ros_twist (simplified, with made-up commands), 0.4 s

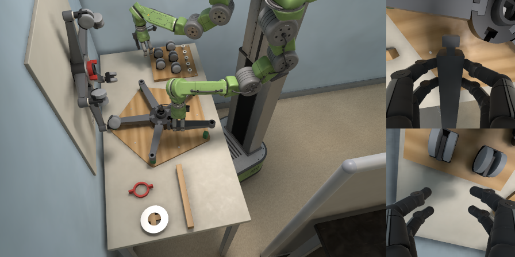R 343 -492 103, 0 0 -100, -1 100 0, 61, tips 19 -38 146, 18 39 146, -18 39 146, -18 -38 146. L 430 75 109, 0 0 -100, -55 -84 0, 33, tips 18 24 146, 18 -25 146, -18 -24 146, -18 23 146. Base. Camera 803 806 1259, -30 -48 -82, -86 52 1

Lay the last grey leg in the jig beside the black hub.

right_twist: {linear: {x: 0.000, y: -0.001, z: 0.000}, angular: {x: 0.00, y: 0.00, z: 0.00}}
right_gripper: {position: 0.060}
right_thumb: {thumb_x: 0.000, thumb_y: 0.000, thumb_z: 0.000}
right_index: {index_x: 0.000, index_y: 0.000, index_z: 0.000}
right_middle: {middle_x: 0.000, middle_y: 0.000, middle_z: 0.000}
right_ring: {ring_x: 0.000, ring_y: 0.000, ring_z: 0.000}
left_twist: {linear: {x: -0.007, y: -0.106, z: -0.032}, angular: {x: 0.00, y: 0.00, z: -0.79}}
left_gripper: {position: 0.018}
left_thumb: {thumb_x: 0.000, thumb_y: 0.000, thumb_z: 0.000}
left_index: {index_x: 0.000, index_y: 0.000, index_z: 0.000}
left_middle: {middle_x: 0.000, middle_y: 0.000, middle_z: 0.000}
left_ring: {ring_x: 0.000, ring_y: 0.000, ring_z: 0.000}
cmd_vel: {linear: {x: 0.000, y: 0.000}, angular: {z: 0.000}}
